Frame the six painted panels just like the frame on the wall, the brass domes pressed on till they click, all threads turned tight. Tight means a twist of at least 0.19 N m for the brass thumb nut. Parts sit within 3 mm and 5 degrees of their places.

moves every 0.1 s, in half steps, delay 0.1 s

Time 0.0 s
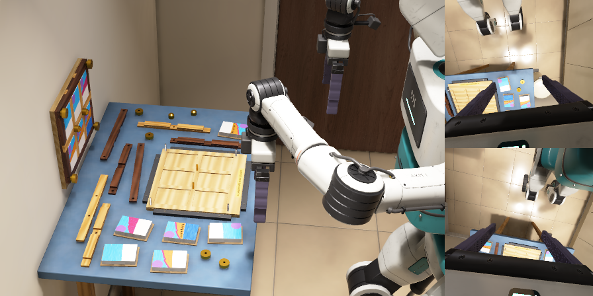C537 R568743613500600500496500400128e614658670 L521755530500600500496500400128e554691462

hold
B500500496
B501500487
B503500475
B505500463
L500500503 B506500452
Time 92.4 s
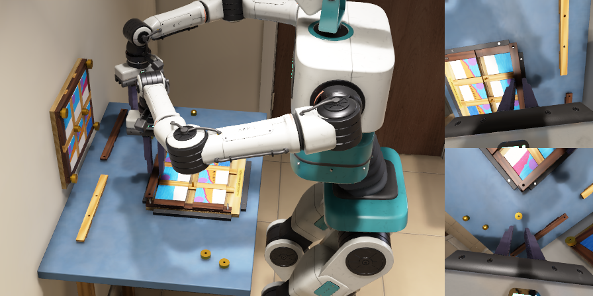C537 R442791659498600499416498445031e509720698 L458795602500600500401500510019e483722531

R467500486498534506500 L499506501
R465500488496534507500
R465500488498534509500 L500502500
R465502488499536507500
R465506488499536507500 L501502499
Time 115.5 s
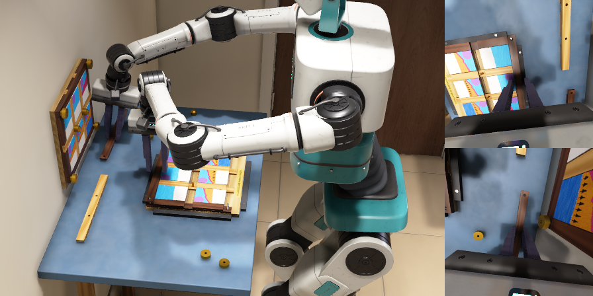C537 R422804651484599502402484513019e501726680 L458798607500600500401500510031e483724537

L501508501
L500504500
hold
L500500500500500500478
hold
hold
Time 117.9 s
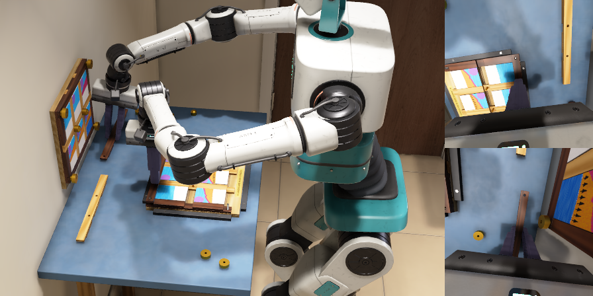C537 R422804651485599502402484513019e501726680 L457798595500600500401500510000e484724525

L500508500
L499506501
L497506500
L494506500
L492508501
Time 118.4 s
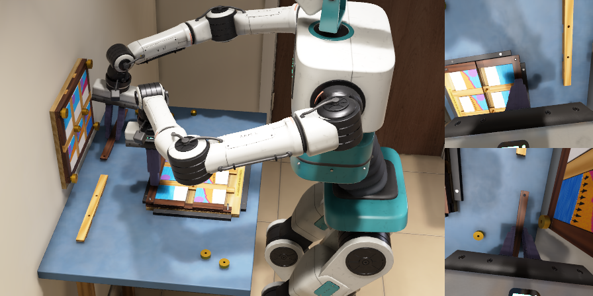C537 R422804651484599502402484513019e501726680 L457798594500600500401500510000e484725525

L492508501
L493508499
L494508495
L496510499
L498510506
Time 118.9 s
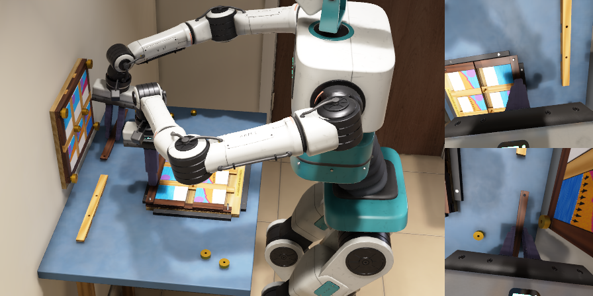C537 R422804651484599502402484513019e501726680 L456798594500600500401500510000e484724525

L499512504
L501512499
hold
hold
hold
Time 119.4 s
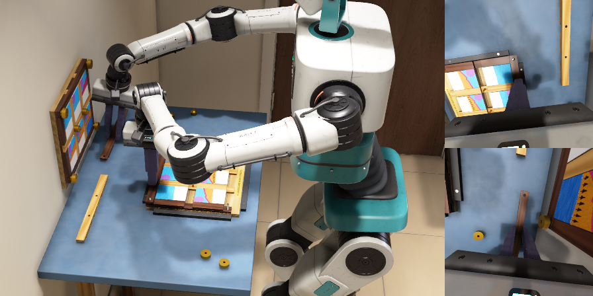C537 R422804651484599502402484513019e501726680 L456798595500600500401500510000e484724526

L501512496
L501512493
L499512492
L499514489
L499514489
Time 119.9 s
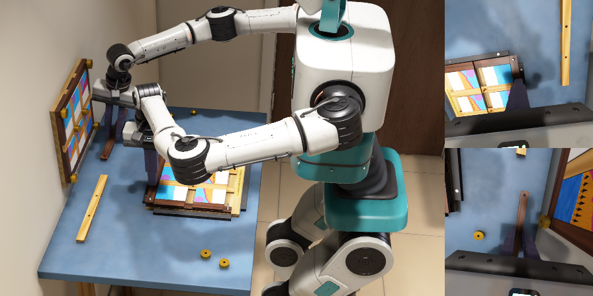C537 R422804651484599502402484513019e501726680 L456798595500600501401500510000e484725525

L499514486
L498512490
L498508493
hold
L500510494
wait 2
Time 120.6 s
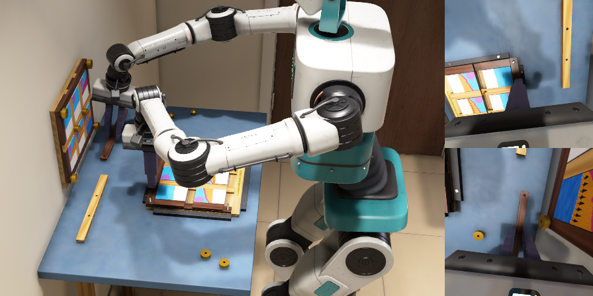C537 R422803651484599502402484513019e501726680 L456799593500600501401500510000e485725524

L500510497
L500510500
L500510503
L500510506
L500510506500500500500
L502510507
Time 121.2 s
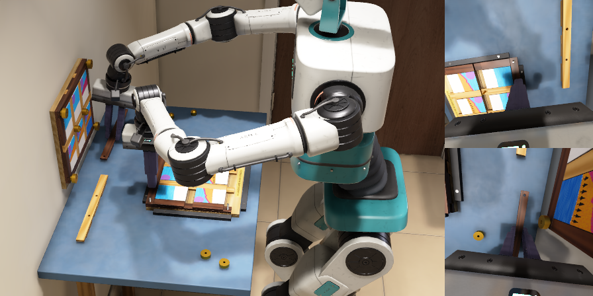C537 R422803651484599502402484513019e501726680 L456799593500600500401500510000e485725524

L501510508
L502512510
L500506506
L500506506
hold
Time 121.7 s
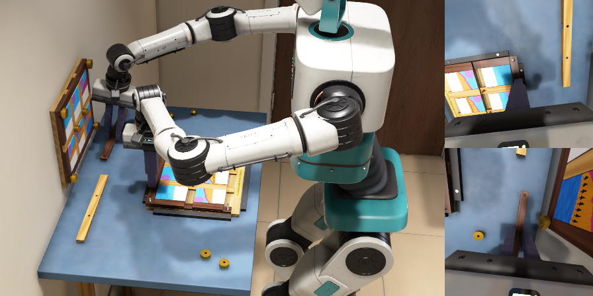C537 R422803651484599502402484513019e501726680 L456800594500600500401500510000e484725525

hold
hold
R500492500 L501500501
R500482500 L501490501
R500462500 L500468503
R501446499 L497452500500500500531
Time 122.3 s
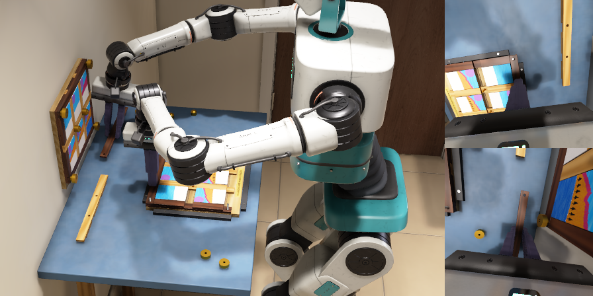C537 R422801651485599502402484513019e501726681 L456798595500600500401500510000e484725526

R510448495 L488460492501500499500
R521464489 L476476484504500498500
R544480472 L456490472508500499500
R567494458 L437498460511500499500
R585502447 L425504452514500499500
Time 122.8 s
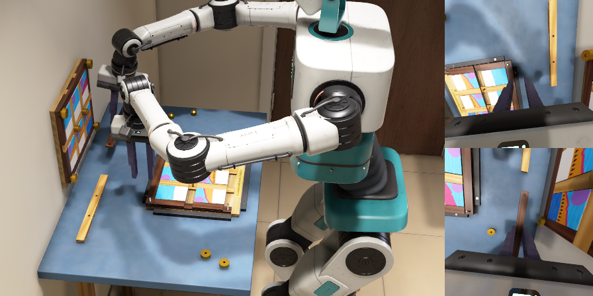C537 R429790646484599502402484513019e502721686 L448791590501600505401500510031e484721522

R596502440 L418506451514500499500
R598502437 L416510450514500499500
R598502437500498497500 L417512448514500499500
R599502436 L426512454513500501500
R601502437 L440510463510500501500
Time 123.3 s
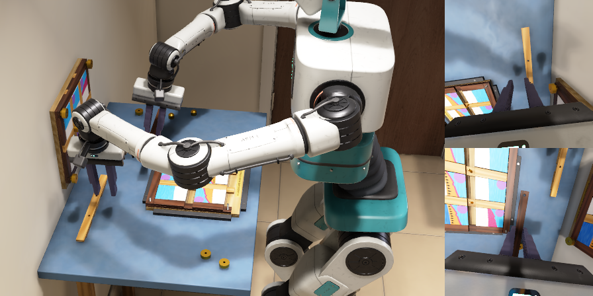C537 R455790630484599502402484512019e506723693 L426793576503598518401501510031e485722520

R600502439 L462506477506500502500
R598502437 L480504490503500503500
R599502436 L491502495
R598506437
R598508437499498499500
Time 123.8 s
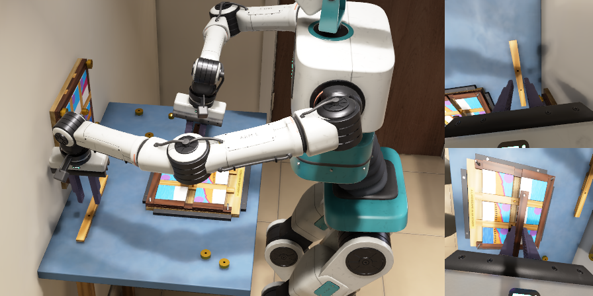C537 R483791612484599502402484512019e504727687 L419794572503597523401500511031e484723524

R595508437
R585508447
R568506456
R544504472
R523502486e494494479
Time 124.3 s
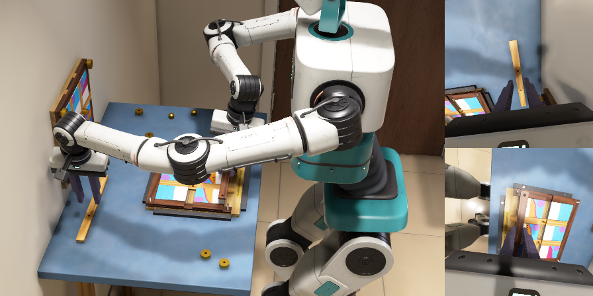C537 R506793598484599502402484511019e500732671 L419794572502597522401500510031e484723524

hold
hold
hold
hold
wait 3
R503506497 L500506500
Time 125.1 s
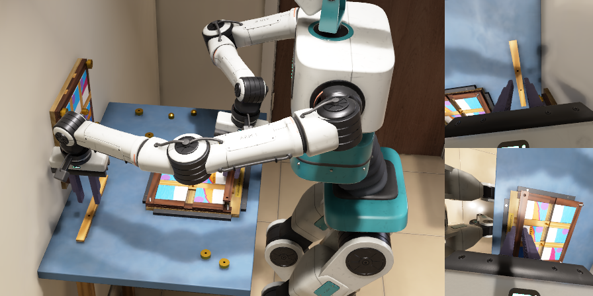C537 R507793597485599501402485511019e499732669 L419794572502597522401500510031e484723523

R504510496 L499514499
R503510497 L499524499
R501510499 L499530499
R500510500 L499528499
R500506500 L499524499
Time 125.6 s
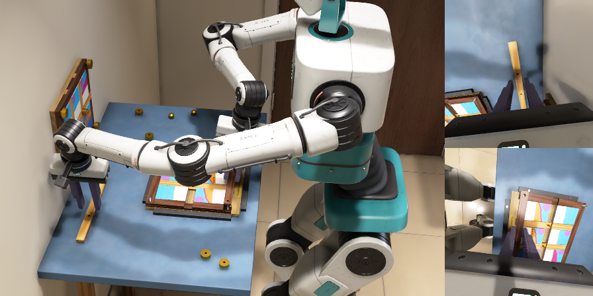C537 R508796596485599501402485511019e500733668 L418800572502597522401500511031e484725525

R500504500 L501516499
L500510500500500500478
hold
R501500499
R501502501
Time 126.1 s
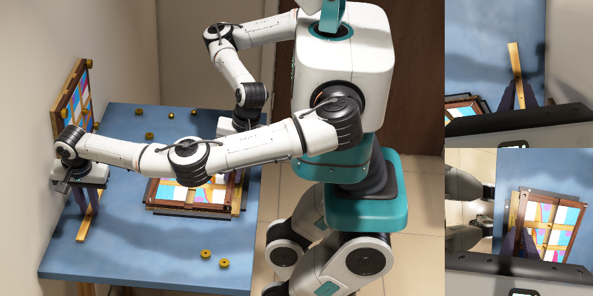C537 R508796596485599501402485511019e500733668 L418803571502597522401500510019e485727526

hold
R501504501
R501506499
R501508499
R503508500
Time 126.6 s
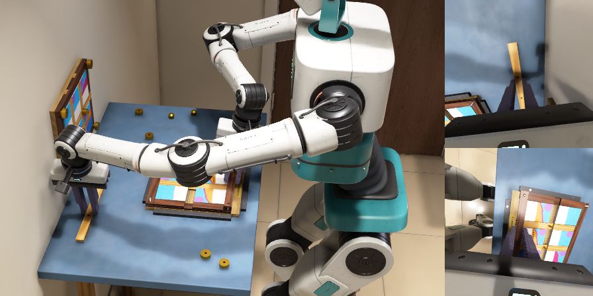C537 R508797596485599502402484510019e500734668 L418803572502597522401500510019e485727526

R503506500500500497500
R503506500499500492500
R503506500
R503506503
R503504505
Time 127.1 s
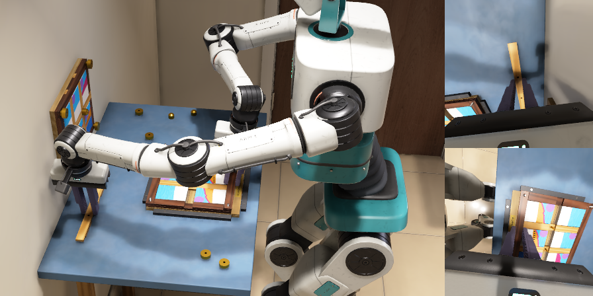C537 R508799596488599501401488510019e500734669 L418803572502597522401500510019e485727526

R502502507
R503502505
hold
R501502501
R501502496
R501502493
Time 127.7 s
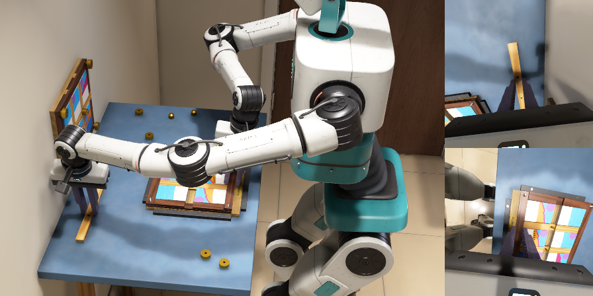C537 R508799597488599501401488510019e501735670 L418803572502597522401500510019e485727526

R501500490
hold
R501500493
R500500497499500504500
R501500499499500507500
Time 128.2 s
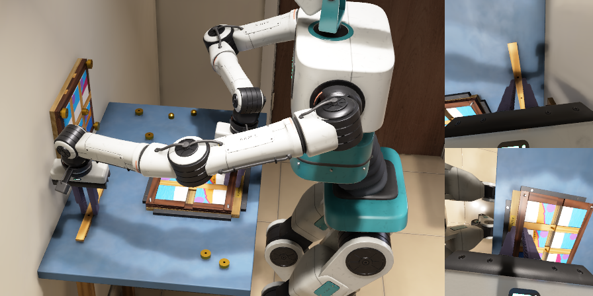C537 R508800596487599502401487510019e500735668 L418803572502597522401500510019e485727526

hold
hold
hold
R501500499497500500510 L500492500
R501500499497500500508 L500482500
L500462500
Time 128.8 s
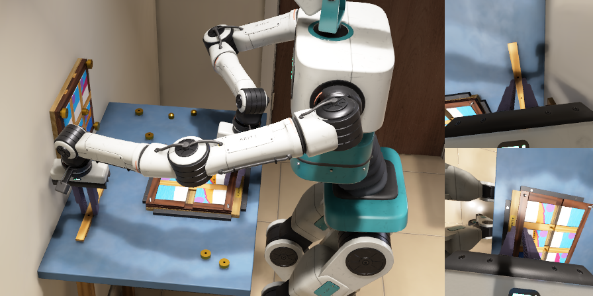C537 R508800596484599502402484510019e500735667 L418802572502597522401500510019e485726526

L503448500500502500500
L511452502500508500500
R497498500 L523464507501518499500
R497494500 L546482514500538497500
R500486500 L571494523499558499500
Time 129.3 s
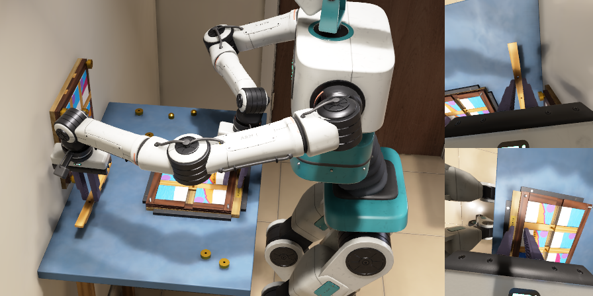C537 R508800596484599501402484510027e500735668 L421791572504597522402500517019e484722522

R501470501 L587500529500572500500
R499458504500498500509 L593500531501580499500
R492464515501492499500 L594500532500582497500
R488478532501484499500 L591500533500582497500
R480490562500468497500 L584500532501582499500
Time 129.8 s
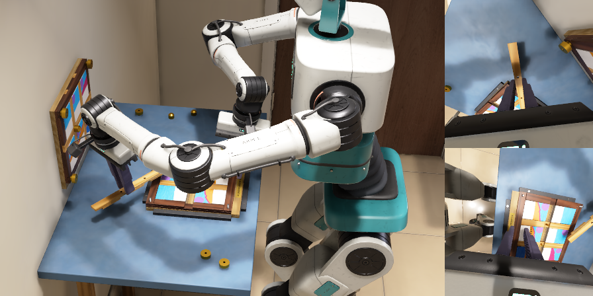C537 R508792597485599501401485508027e499731669 L444790580517598514435500576019e485723517

R473498588501454496500 L578500532501582499500
R467500604502448494500 L573500532500582500500
R466502611502444494500 L566500531500582500500
R464500613502442494500 L559500530500582497500
R464500613502442494500 L553500534500582497500
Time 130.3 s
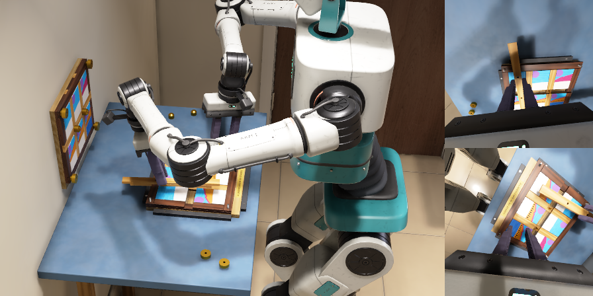C537 R500791621489599496407489466036e509723699 L465790589522598498509500600019e484723523

R463500614504442496500 L546500535500580500500
R465502616505442497500 L540500536500580500500
R465504616507442495500 L535500536501582499500
R465506616507442495500 L530502535501582499500
R463510614505442497500 L526506537500582500500
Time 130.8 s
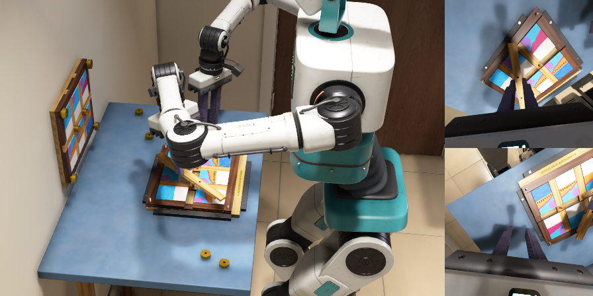C537 R490791653496600495438494422036e531716721 L478791598514597482577500564019e483722537

R464512613507442498500 L522506538500580500500
R468512603507448498500 L518504537501570499500
R474512584506456500500 L515506529501558499500
R484508555504470501500 L510504519501538501500
R492504527503484500500 L505502510501518501500
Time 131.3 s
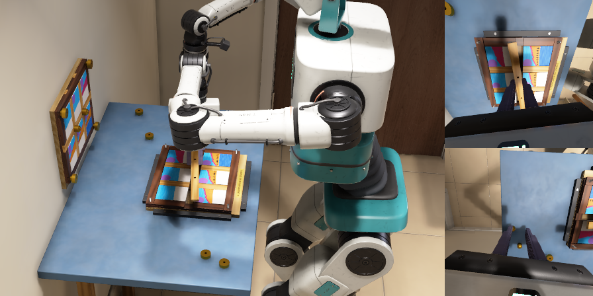C537 R481794682500600499482499402036e541715727 L483792608500597477600500498019e484720548

R496500510 L502500504500506500500
L500500500
hold
hold
hold
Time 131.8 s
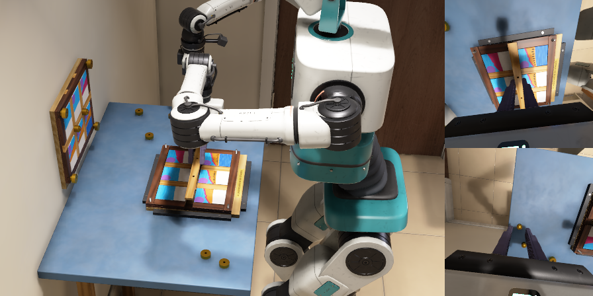C537 R480794686500600500489500401036e542715727 L484792609497597477599500490019e484720549

hold
hold
R500508500 L499506501
R499518499 L499510501
R499528499 L500514500
R499534499e493504496 L500514500
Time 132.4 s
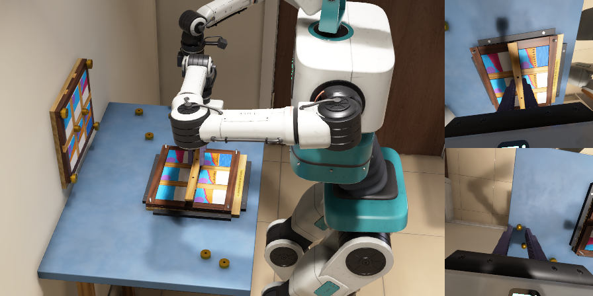C537 R480797685500600500489500401036e541715727 L484794609497597477600500490019e484720550

R500534497 L499512499
R499526499 L499506499
R500518500 L497504500
R500510500500500500472
L501500499
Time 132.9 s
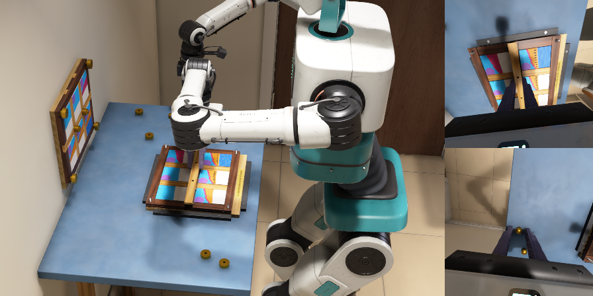C537 R480804685500600500489500401036e540717726 L483796609498597477600500490019e484721550

hold
L501502501
hold
hold
L497502500
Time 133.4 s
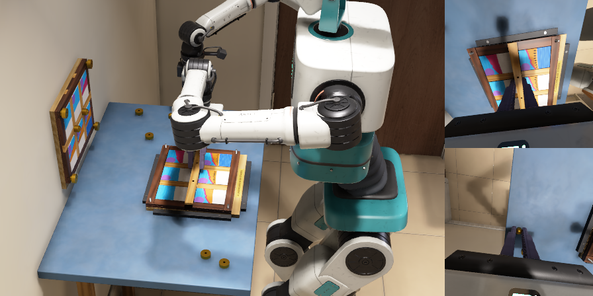C537 R480804685500600500489500401017e540717726 L484797609498597477599500490019e484722550

R500500500 L499502499
L500504500
L500506500500500503500
L497506500502502507500
L497508500501500508500
L497510500500500506500
L497510500500500503500
